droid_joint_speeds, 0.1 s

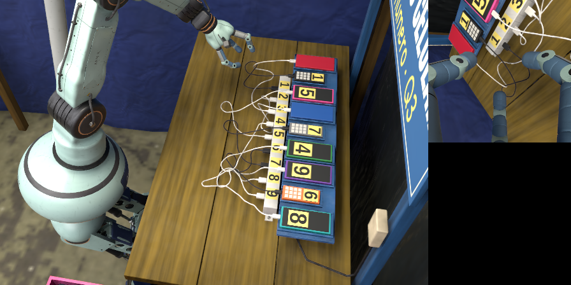R joints -39 11 117 -74 36 -67, 475 227 223, 66 -11 -74, -71 23 -67, 59, tips 0 -38 146, 33 18 146, -32 19 146. Torso joints 243. Base. Camera 223 -912 1232, 8 61 -78, 99 -15 -1

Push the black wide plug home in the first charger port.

[-0.01, -0.04, 0.03, 0.01, 0.01, -0.01, 0.59, 0.000, 0.000, 0.000, 0.000, 0.000, 0.000, 0.000, 0.000, 0.000, 0.000, 0.000, 0.000, 0.00]
